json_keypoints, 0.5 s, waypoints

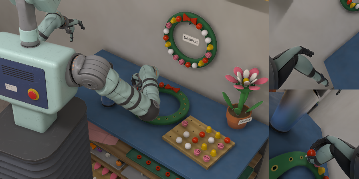R 519 -211 769, 15 3 -99, 61 79 11, 20, tips 13 23 104, 21 55 105, 5 57 105. L 571 147 971, 25 -5 -97, -95 16 -26, 81, tips 13 10 103, 18 -89 104, 3 -90 105. Base. Camera -930 -814 2021, 72 31 -63, 39 -92 0
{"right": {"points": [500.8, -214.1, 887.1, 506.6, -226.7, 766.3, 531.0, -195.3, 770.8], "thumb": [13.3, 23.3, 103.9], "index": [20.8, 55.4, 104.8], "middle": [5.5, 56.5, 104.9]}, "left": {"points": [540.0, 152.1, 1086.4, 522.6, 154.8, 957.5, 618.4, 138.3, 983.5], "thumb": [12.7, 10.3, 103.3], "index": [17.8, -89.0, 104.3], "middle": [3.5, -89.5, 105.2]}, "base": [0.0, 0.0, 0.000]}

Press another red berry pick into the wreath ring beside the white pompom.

{"right": {"points": [500.5, -213.7, 877.3, 510.7, -220.4, 757.2, 525.8, -200.1, 760.0], "thumb": [14.9, 42.6, 97.2], "index": [19.0, 45.6, 101.8], "middle": [5.0, 46.4, 101.5]}, "left": {"points": [539.8, 151.8, 1086.6, 522.5, 154.4, 957.7, 618.2, 137.9, 983.8]}, "base": [-0.1, 0.0, 0.000]}
